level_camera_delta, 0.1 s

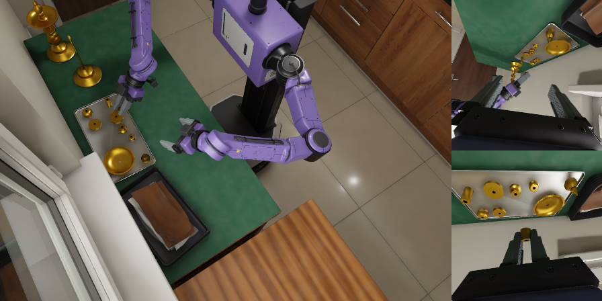R -316 1159 674, -47 76 -44, 68 0 -73, 20. L -103 1076 542, -67 58 47, -57 0 -82, 93. Base. Camera 1335, 6 91 41, 100 -7 0

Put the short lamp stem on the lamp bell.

R468467544500507500490 L500500500500500500500 B500500500
